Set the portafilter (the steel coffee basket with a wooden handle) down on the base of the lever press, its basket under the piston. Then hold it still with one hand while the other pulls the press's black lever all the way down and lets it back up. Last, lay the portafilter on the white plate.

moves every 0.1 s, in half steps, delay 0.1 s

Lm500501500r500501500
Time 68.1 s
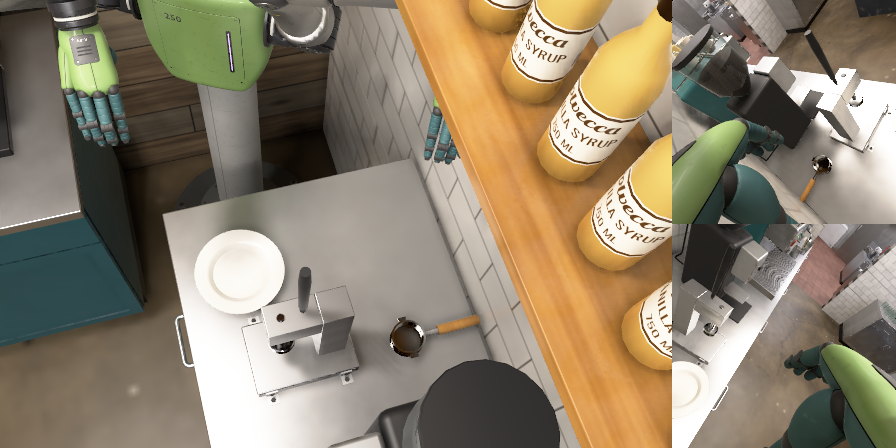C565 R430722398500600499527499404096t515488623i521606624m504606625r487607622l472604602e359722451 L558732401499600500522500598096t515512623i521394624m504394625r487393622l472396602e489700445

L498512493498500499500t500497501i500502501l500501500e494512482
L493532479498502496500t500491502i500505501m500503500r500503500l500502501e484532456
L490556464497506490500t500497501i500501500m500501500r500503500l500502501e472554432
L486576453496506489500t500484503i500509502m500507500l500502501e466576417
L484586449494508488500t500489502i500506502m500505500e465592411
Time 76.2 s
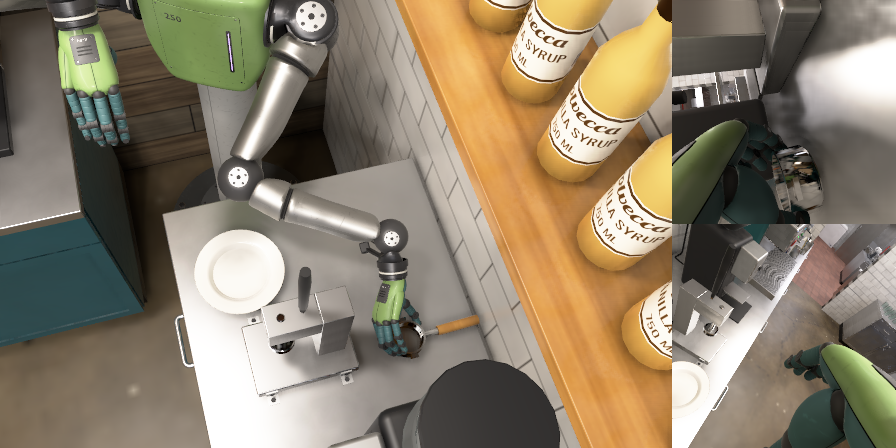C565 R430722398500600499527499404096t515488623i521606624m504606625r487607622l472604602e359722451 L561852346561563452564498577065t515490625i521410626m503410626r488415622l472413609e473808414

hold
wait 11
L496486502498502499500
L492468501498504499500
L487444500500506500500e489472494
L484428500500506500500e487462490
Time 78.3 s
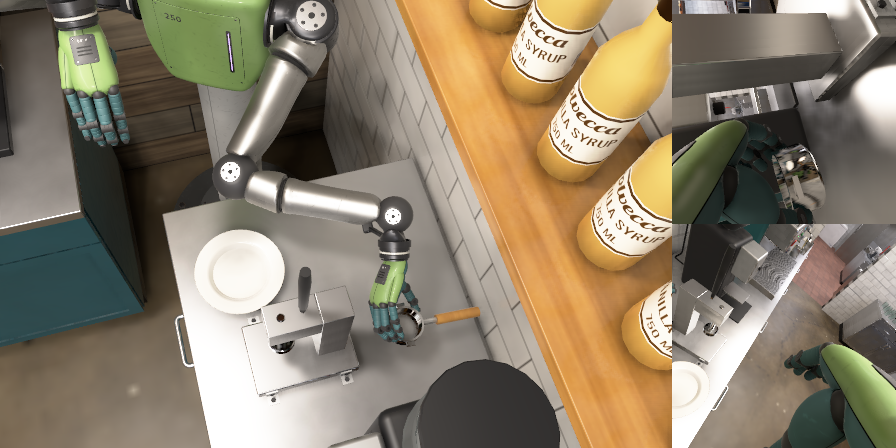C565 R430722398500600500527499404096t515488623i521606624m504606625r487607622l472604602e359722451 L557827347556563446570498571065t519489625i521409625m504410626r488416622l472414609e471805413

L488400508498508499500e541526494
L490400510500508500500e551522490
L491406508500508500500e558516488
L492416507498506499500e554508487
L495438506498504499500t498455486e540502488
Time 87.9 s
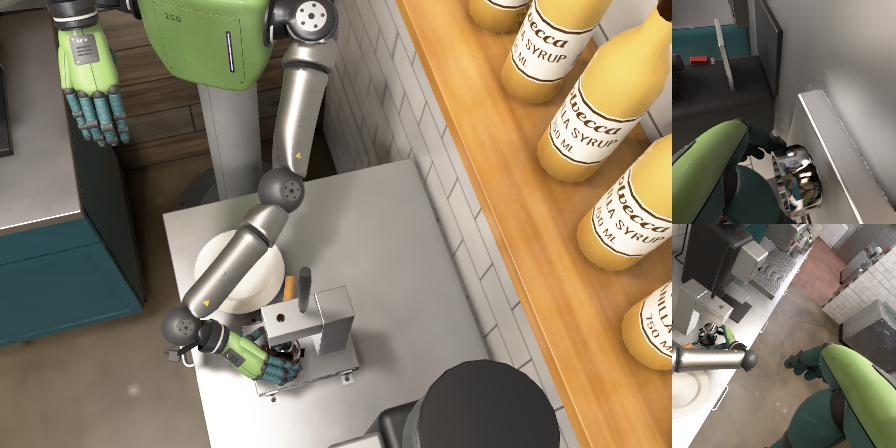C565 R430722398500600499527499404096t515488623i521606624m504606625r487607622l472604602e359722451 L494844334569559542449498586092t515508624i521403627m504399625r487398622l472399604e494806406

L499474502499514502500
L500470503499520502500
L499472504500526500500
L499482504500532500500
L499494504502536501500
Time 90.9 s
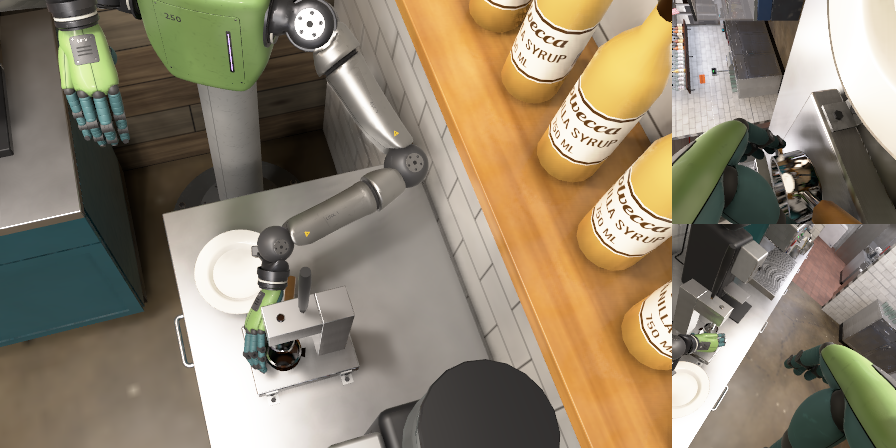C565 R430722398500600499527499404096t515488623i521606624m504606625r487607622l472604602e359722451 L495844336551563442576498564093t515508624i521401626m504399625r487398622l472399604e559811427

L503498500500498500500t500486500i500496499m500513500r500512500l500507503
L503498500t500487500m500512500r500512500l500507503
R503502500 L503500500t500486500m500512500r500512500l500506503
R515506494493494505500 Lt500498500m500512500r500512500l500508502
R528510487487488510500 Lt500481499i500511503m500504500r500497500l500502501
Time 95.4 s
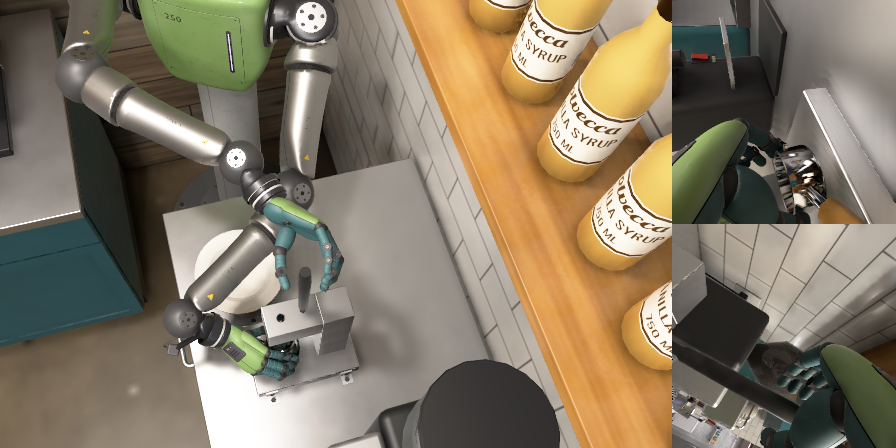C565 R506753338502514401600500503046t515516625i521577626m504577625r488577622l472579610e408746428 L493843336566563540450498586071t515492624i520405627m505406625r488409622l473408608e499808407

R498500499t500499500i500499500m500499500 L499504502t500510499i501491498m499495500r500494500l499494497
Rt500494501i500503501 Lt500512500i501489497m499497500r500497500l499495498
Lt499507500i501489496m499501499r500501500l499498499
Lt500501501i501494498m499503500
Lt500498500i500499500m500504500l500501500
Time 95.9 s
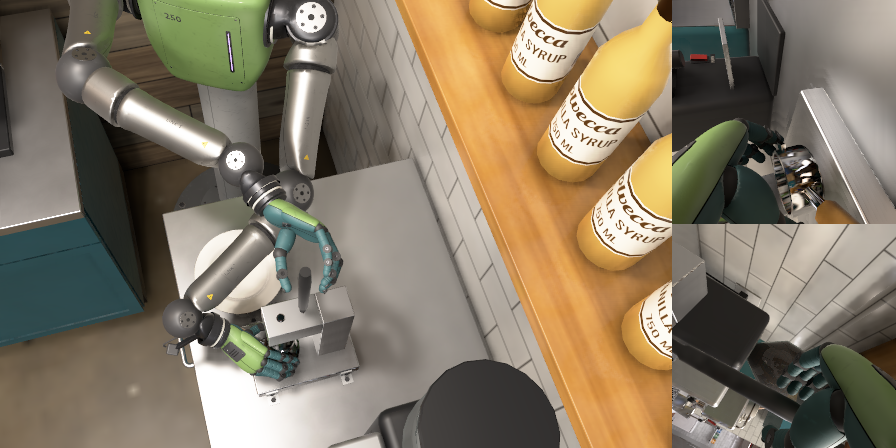C565 R506753338503514401600500503043t515518625i521576626m504576625r488577622l472579610e408746428 L493843336566563540450498587090t515503624i521393624m504402625r487404622l472403606e499808407

Li500502501m500503500l500501501
Ll500502501
Li500502501l500501501
Rt500504500i500496500m500497500r500497500l500499500 Lt500496500i500503501m500503500r500502500l500510503
Rt500506500i500494500m500495500r500495500l500496500 Lt500491500i500508501m500508500r500508500l500508502
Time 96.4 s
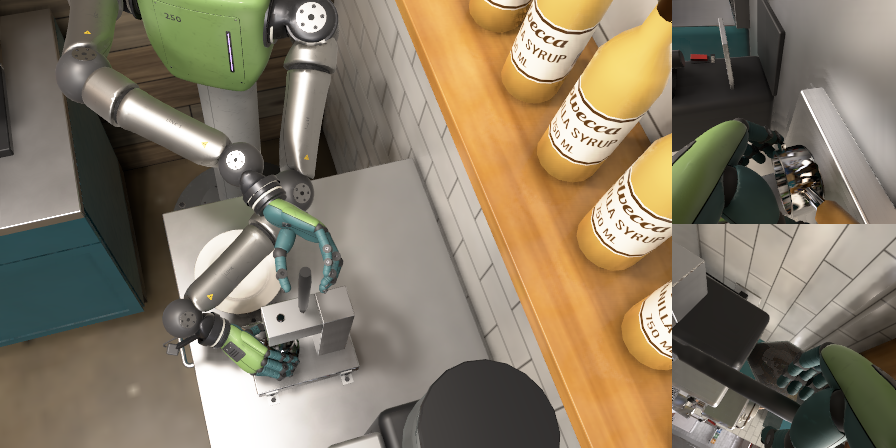C565 R506753338503514401600500503044t515517625i521576626m504576625r488577622l472579610e408746428 L493843336566563540450498587086t515501624i521395624m504405625r488405622l472404607e499808407

Ri500494500m500495500r500495500 L500500500500498500500t500487500i500512501m500512500r500511500l500502501
Rt500505500i500494500m500495500r500495500l500496500 Lt500487500i500513500m499500500r500511500l499494498
Rt500505500i500494500m500495500r500495500l500496500 Lt499500500i500511500m500498500r500512500
Rt500505500i500494500m500495500r500495500l500496500 Li500511500r500512500
Rt500505500i500494500m500495500r500495500l500496500 Lt500492500i500503501m500504500r500495500l500501501
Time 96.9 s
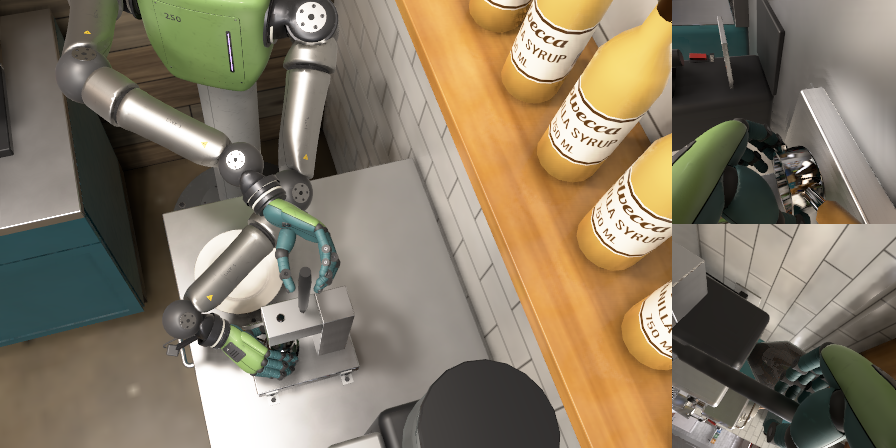C565 R506753338502514401600500503027t515526625i521567626m504568625r488569622l472573610e408746428 L493843336566563541449497586070t515493624i521409625m504407625r488421622l472405607e498808407

Rt500505500i500494500m500495500r500495500l500495500 Lt502470496i499511500m500508499
Rt500505500i500494500m500495500r500495500l500495500 Lt504453489i499519499m500513499
Rt500505500i500493500m500495500r500495500l500495500 Lt505452486i499524498m500514498l500507502
Rt500500499i500499500m500495500r500495500l500494500 Lt504453486i500528498m501517498r500500499
Ri500499499m500495500r500495500l500494500 Lm501518498r500502500
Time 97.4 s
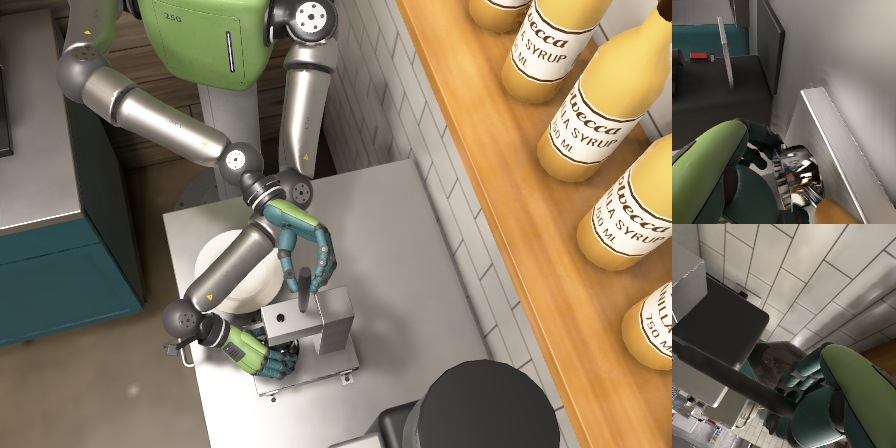C565 R506753338503514401600500503015t515531625i521560627m504561626r488561622l472566610e408746428 L493843336566563541449498586065t515488624i521408625m504408625r488414622l473410609e498808407

Rt500511497i500491497m500498499r500492500l500491500 Li499530498m501519498
Rt503529490i499482494m500494497r500496499l500492500 Li499529497r500501500
Rt505543479i498475489m500491494r501494497l501496499
Rt506546475i498474488m500490495r501492497l502495498
Rm501490495r501493497l502494498
Rr500494498l501496499
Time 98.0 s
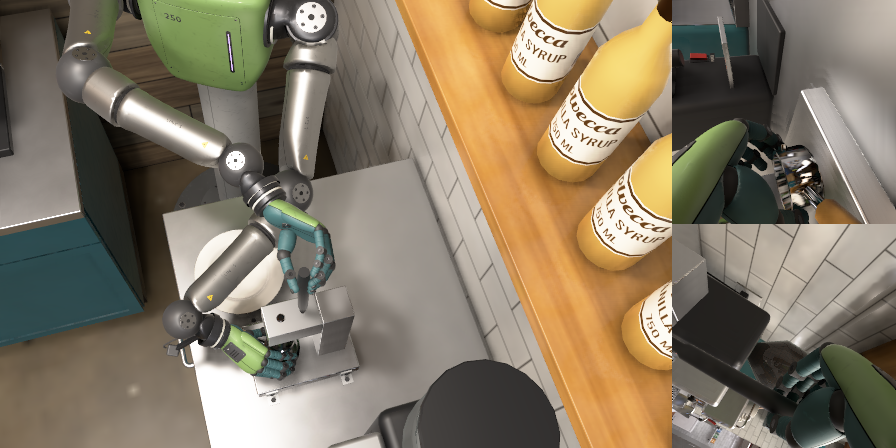C565 R505753337502514401600501502011t515532624i522558626m503558625r488557622l472559610e409746429 L493843336566563541449498586065t515489625i521409625m504408625r488416621l473413609e498808407

Rr501493497
Lt505454485m500519498l499500500
R500500503500500497500
hold
hold
hold
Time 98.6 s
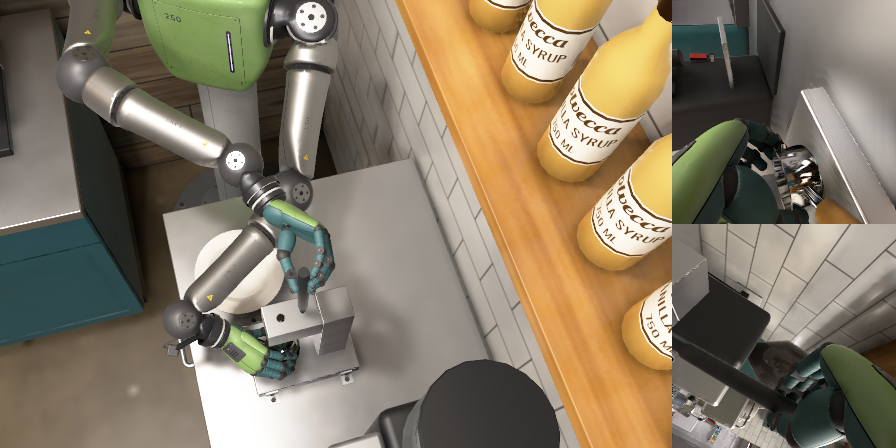C565 R505753337502514401600501502011t515532624i521558626m505558625r488558622l472560610e408746428 L493843336566563541449498586065t515488624i521408625m504408625r488416621l472412609e498808407

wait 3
R499500502501500496500 L502500501
R493500499502502491500 L503500500
R484502498505504484500
R474502495509508476500 Lt505455486m500519498l500503501
R465504493509510469500
R459508491512510466500
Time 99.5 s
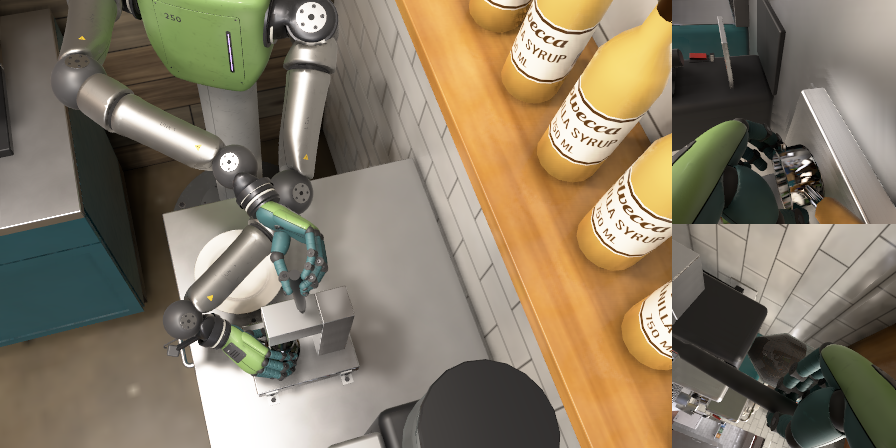C565 R502753336501517401600491499011t515532624i521558626m505558625r488558622l472560610e405750427 L493843336566563541449497586065t515488624i521408625m504407625r488416621l472413609e498808407

R459510491513510464500e463548489
R459514491514510463500e466540491 Ll500499500
R461516492514510463500t506542477l502494498e467536494
R459518493514510466500e468534495
R462520493514510466500e470534496
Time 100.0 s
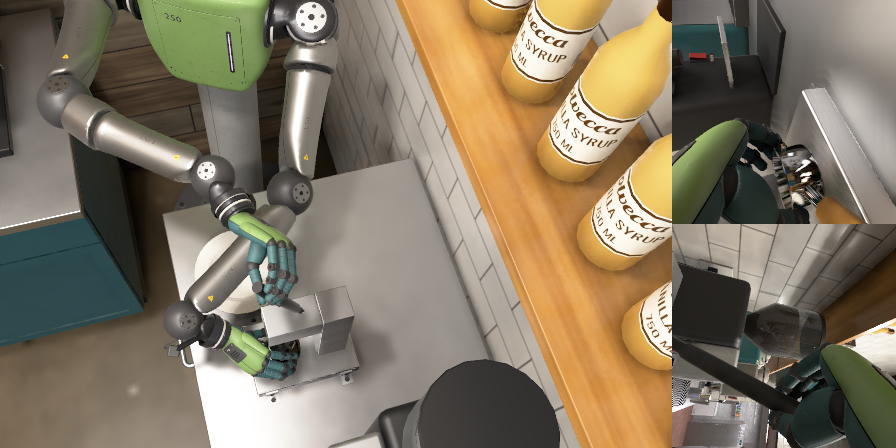C565 R491756333499528404592462488008t515534624i521558626m505557625r488557622l472561610e396761424 L493843335566563541449497586065t516488624i521408625m504407625r488416621l472413610e498808407

R464522494516510464500e471532498
R462526493516510464500e473530499
R465528496517508465500e474530500
R467530497517508465500e474528500
R470534496519508464500t507540478i498473487m500492496r501492496e477528500
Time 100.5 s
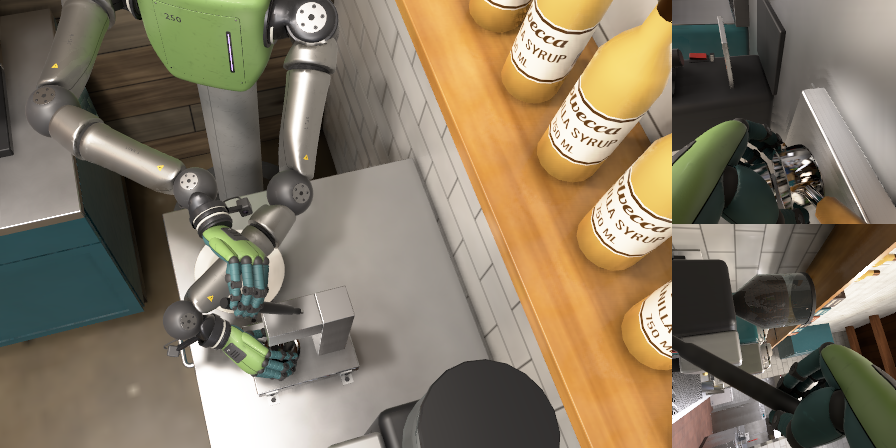C565 R481763330502541409576440475007t515535623i521558626m505557624r488557622l472562610e389768424 L493843335566563541449497586065t516488624i521408625m504407625r488416621l472413610e498808407

R471534498520508465500
R476536499520508468500
R477536500518506468500
R480534502516506470500
R485530503515504474500
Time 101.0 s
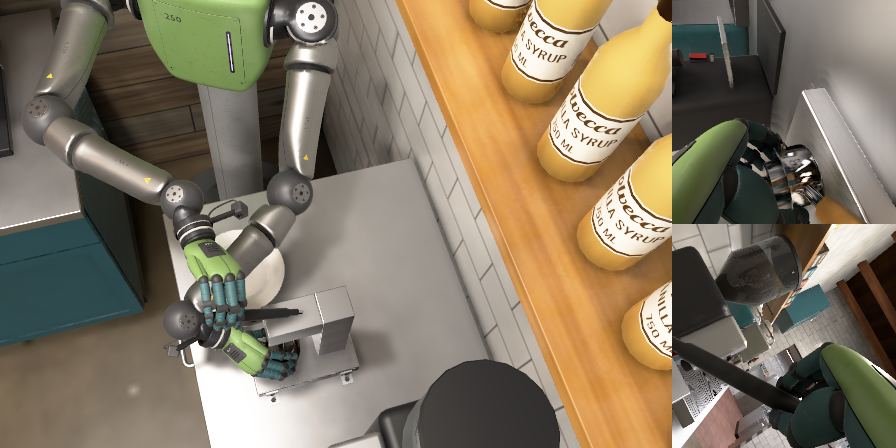C565 R474772328511553416555426460006t515536623i522558626m504557624r488557621l473562610e385777424 L493843335566563541449497586065t516488624i521408625m504407625r488416621l472413610e498808407

R489526504515504478500
R491522505511504483500t507537479r500493497l500492498
R495512506506502489500
Rt507534481l501490498
hold
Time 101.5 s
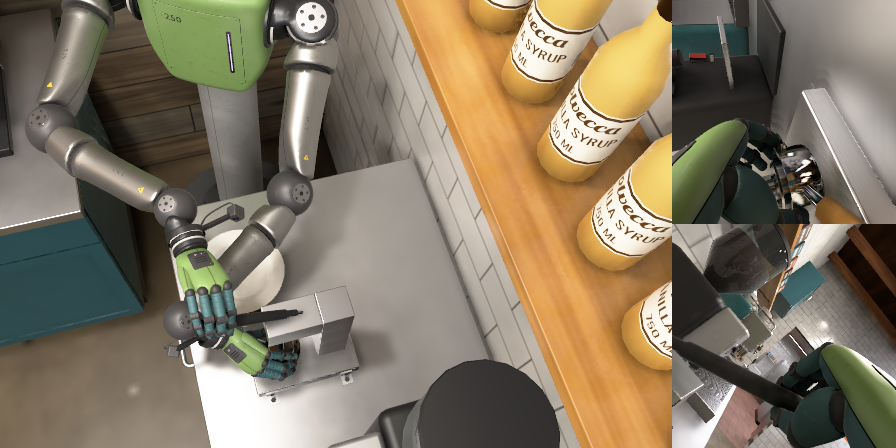C565 R472778327517559421543424452002t515540622i522558626m504555624r487556621l472564610e384784425 L493843335566563541449497586065t516488624i521408625m504407625r488416621l472413610e498808407

hold
R498506509502502494500 Lt503455486
R497510508503502490500
R495512509504502488500t506532482i497472486m500495498r501493497l501490497
R495510509505502491500
Rt506536479i497473487m500492496r501496498l501494499
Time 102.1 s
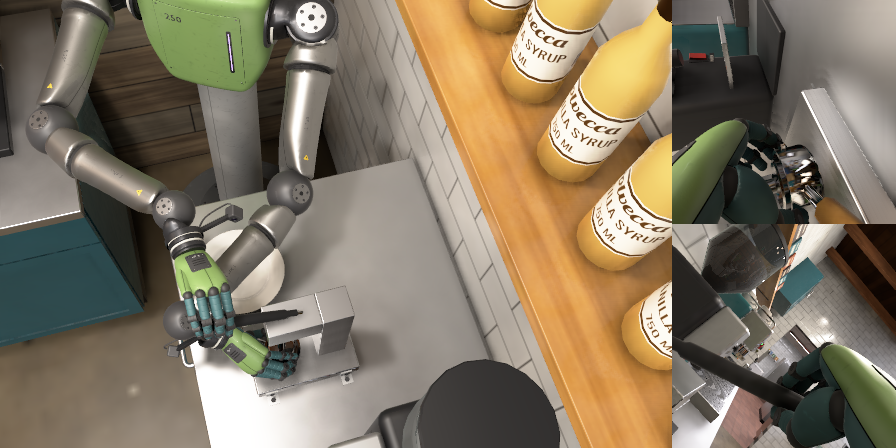C565 R471780326520560423540423450001t515540622i522558626m504555623r487555621l472564610e383785425 L493843335566563541449497586065t515488624i521408625m504407625r488416621l472413610e498808407

R498506509501504496500
R498506509
R498504509501502496500
hold
R498504509
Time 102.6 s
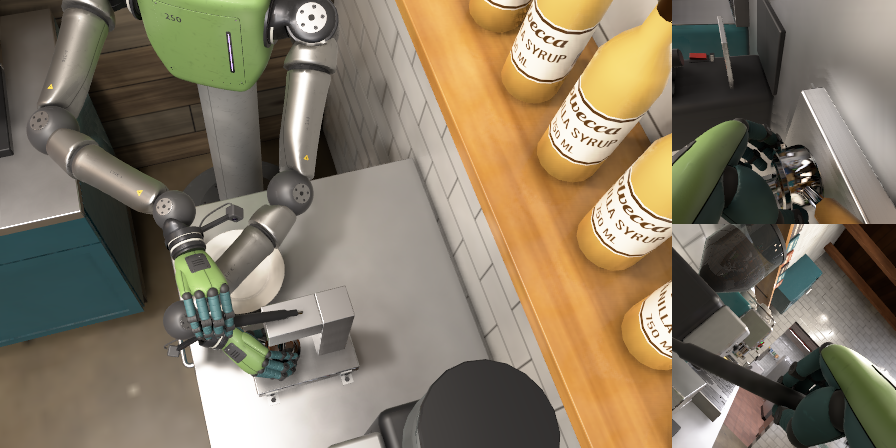C565 R471780327520561423538423449000t515542621i522559626m504554623r488556621l472566610e383786425 L493843335566563541449498586065t515488624i521408625m504407625r488416621l472413610e498808407

hold
R500498510496502502500
R504488511493500509500
R510476513488498516500e500474497
R514470514484498523500
R518466516482498526500t506534480l500493498
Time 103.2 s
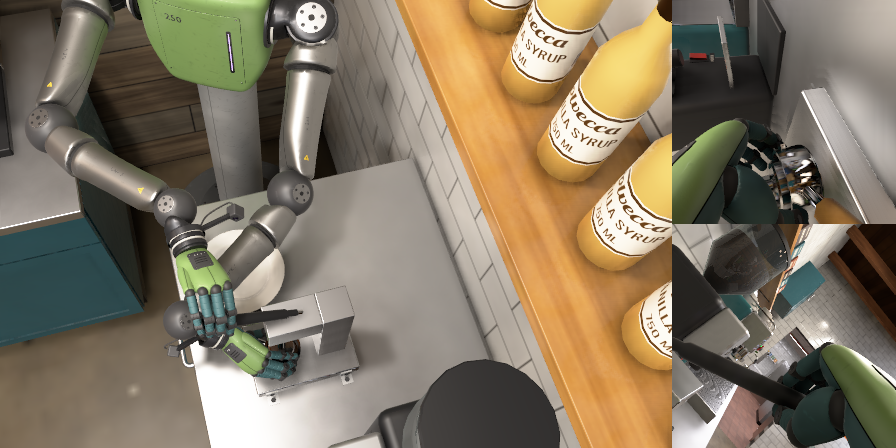C565 R472777327517559421545424453000t515543621i522559626m504554623r488556621l472566610e384782424 L493843335566563541449498586065t515488624i521408625m503407625r488416621l472413610e498808407

R522464517480496528500
R525462520481496531500
R527464521480494532500r500496499l501494499e510444500
R529466521481494531500e512442501
R531466522481492531500e515448504
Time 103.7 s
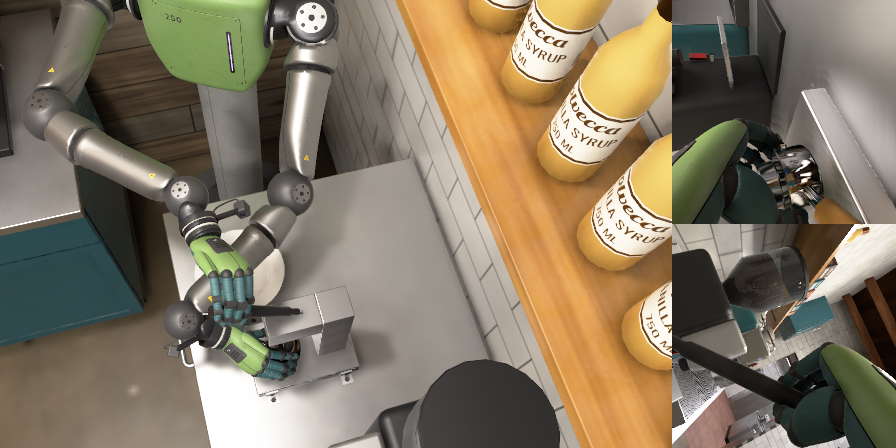C565 R478767328505548412567433467000t515544621i522559626m504553623r488556621l472566610e387769424 L493843335566563541449498586065t515488624i521408625m503407625r488416621l472413610e498808407

R534470524480492532500e516454505
R537470524480490532500e521454506
R539474525481490531500e522454507
R540476527482490532500e522464507
R542478528481488534500e523480506
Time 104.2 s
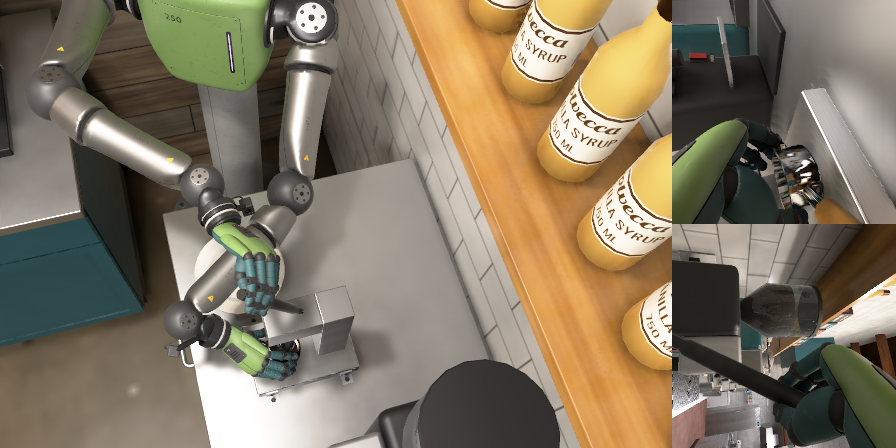C565 R487759330498535406586453481000t515544621i522559626m504553623r487556621l472566610e394754425 L493843335566563541449498586065t515488624i521408625m503407625r488416621l472413610e498808407

R543482529481486534500e523488503
R545484530484486533500e525488504
R546488532484486533500e528488504
R546492532484486533500r501495498l501495499e528484507
R544494532486486530500t504525487i498478492m501496498r501497499l501496499e527482508
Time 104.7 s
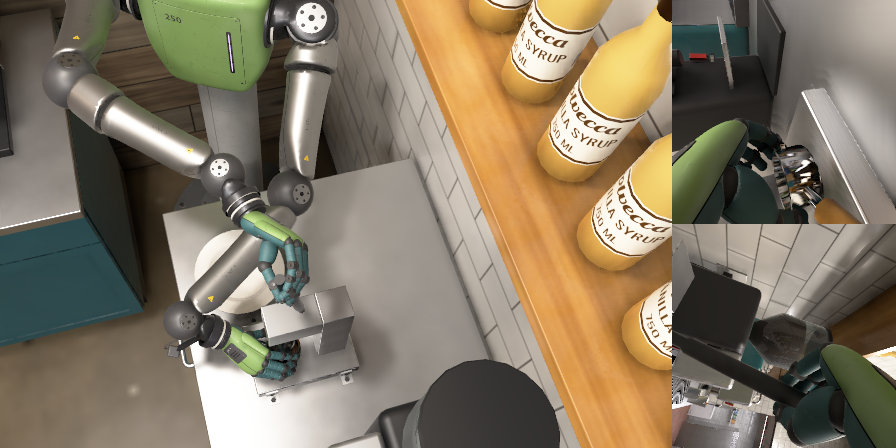C565 R497754333498522402598481494000t515545621i522559626m504552623r487555621l472566610e403748427 L493843335566563541449498586065t515488624i521408625m503407625r488416621l472413610e498808407

R535496530490488523500t501509496i499492498m500499499r500499500l500499500e519488508
R525498527493490515500t500499500i499500500m500501500r500501500l500501500e508494503
R513500523495492509500t500499500i499500499m500501500r500502500l500501500 Lt505455486i500530498
Rt500499500i500500499m500502500r500502500l500502500
R508498516t500500499i500500499m500501499r500502499l500503500
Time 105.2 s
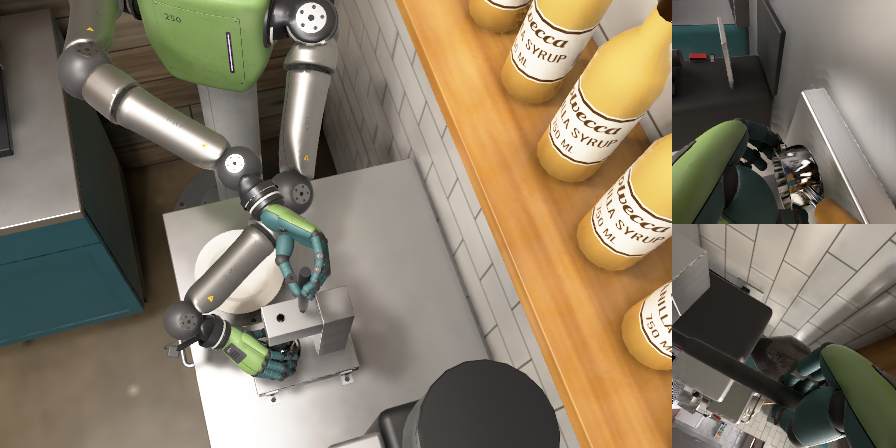C565 R504753336501515401600499500003t514540622i521562627m504555624r487557622l472567610e409744429 L493843335566563541449498586065t515488624i521408625m503407625r488416621l472413610e498808407

Rt501497499i500504499m500504499r500505499l500505500
R506498512498498499500t501487501i500509499m500512500r500512500l500509499
Rt501479501i500516499m500515500r500518499l501512499
Rt501471501i500516500m500521500r501520499l501515499
Rt500482501m500516500r500514500
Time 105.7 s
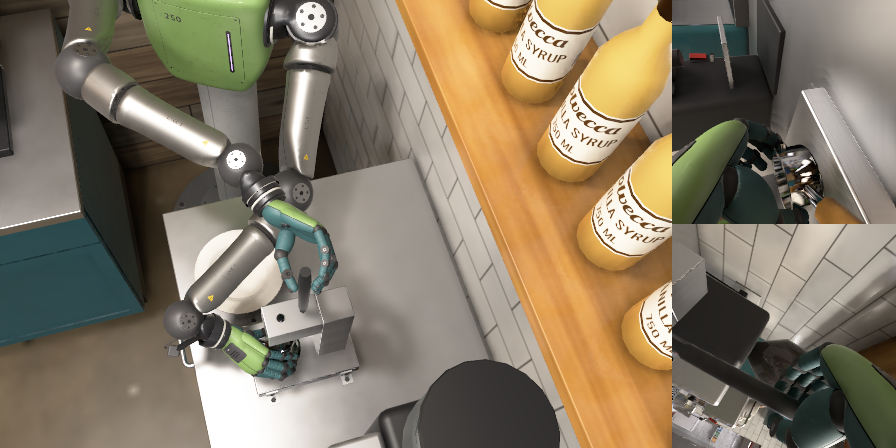C565 R505753338502514401600499502027t515527623i522571625m504568624r487570621l472577609e409744429 L493843335566563541449497586065t515488624i521408625m504407625r488416621l473412610e498808407

Rt500493500m500509500r500506501l500504500
R500500503m500502501l500499500 L500500500498502499500
R499498514t500499500i500503500m500502501r500502500l500501500e488508496 L497496500498506499500
R500496528r500502500l500501500e481514492 L496490499498512499500
R501494544t500493501i499508500m500507500r500508500l500505499e474508495 L490486497500520500500
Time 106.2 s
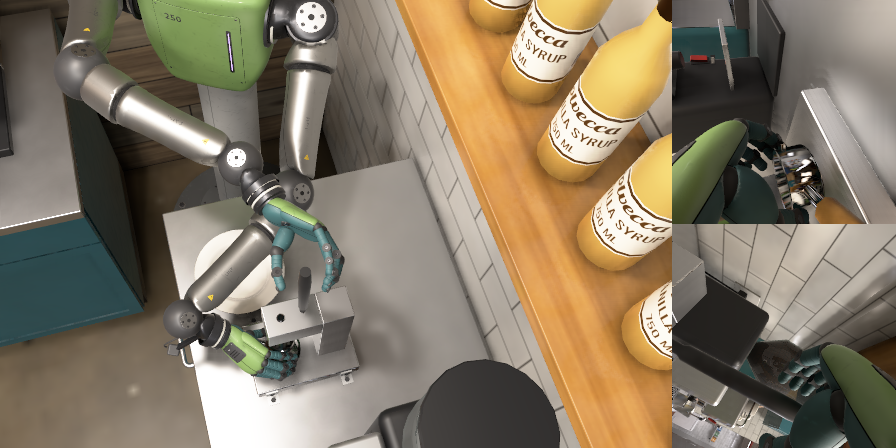C565 R505753339502514401600499502057t515510624i522582625m504583625r487583622l473586609e407745429 L493843335567563539451498587065t516488624i521408625m504407625r488416621l473412610e499808407

R499490556t500499500i499502500m500502500r500502500l500501500 L484482495500528500500
R489482555t500495500i500506500m500506500r500506500l500505499 L481484495500534500500
R480474551i500503500m500503500r500502500l500501500 L478486498500538500500
R466464542t500491500i500508500m500508500r500508500l500505498 L477488500499538502500e546510506
R454454535t500498500i500501500m500502500r500502500l500502499 L478490503499538502500
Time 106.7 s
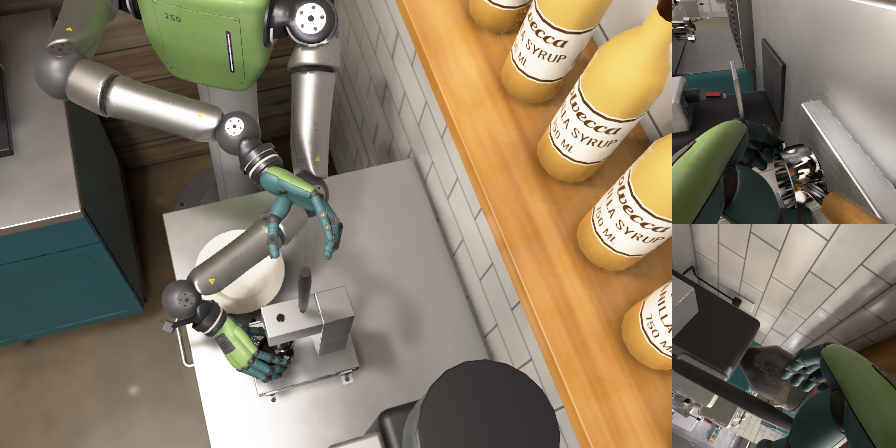C565 R503749352502514401600499502071t515504624i521590626m504590625r487590622l473592608e399743429 L489840334576562520476498597065t519488625i521408625m504408625r488416621l472413610e508812408

R446448529t500494500i500505500m500506500r500506500l500506498 L478494508500538500500t499455486m501518498
R449448526t500497500m500503500r500503500l500502499 L478494515502538501500
R457456522t500494500i500506500m500506500r500506500l500504498 L476492530502540501500
R466468517l499503499 L474492546500538500500
R483482509t500498500 L470492563500538500500
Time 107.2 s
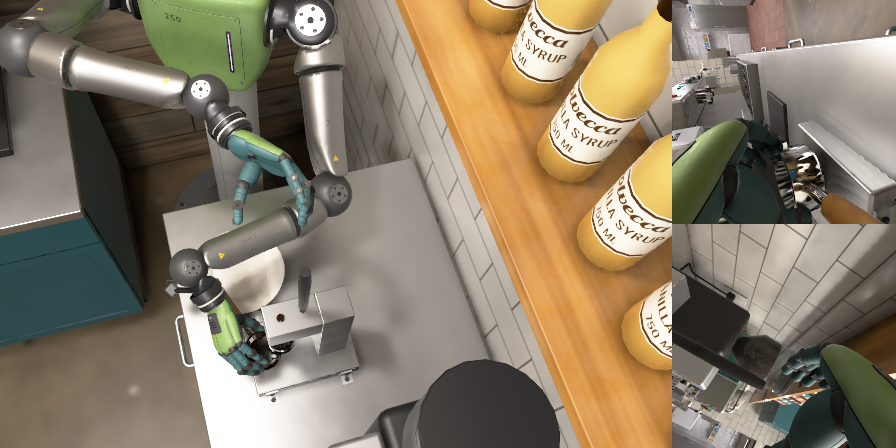C565 R490736360502514401600499502086t515496624i521597626m504597625r487597622l473596606e386734433 L483839336577563491513498599065t518488625i522408625m504408625r488416621l472413610e520816411

Rl500501500 L469492578502538501500
L470492589502538501500t499455486e551510523
L471494592502536501500e547508522
R499500502 L472500593503532500500e538510523
L474508594503530500500e533514523
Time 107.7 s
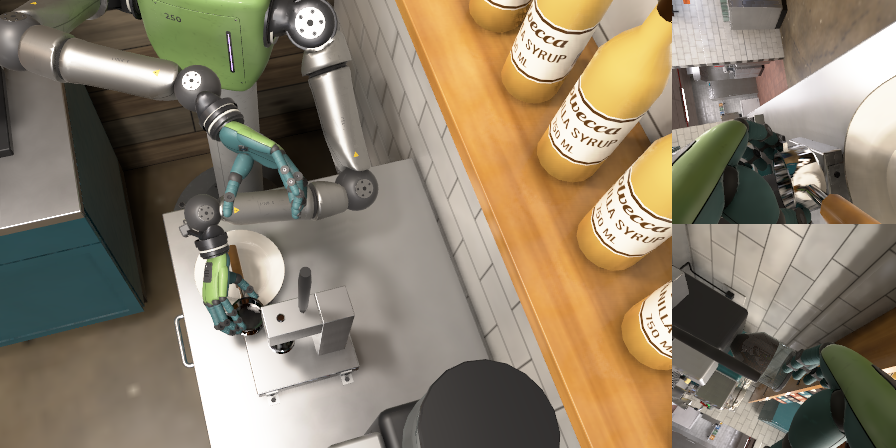C565 R488734361502514401600499502090t515494624i521599626m504600625r487600622l472599605e383733435 L475837356569563464547499588065t517488624i522408625m505408625r488416621l472413610e534820417

L479512585500526500500e527514521
L482516575500522500500e519514521
L487514558503514500500e512512514
L491508541503508500500t499455486
L495504522500504500500
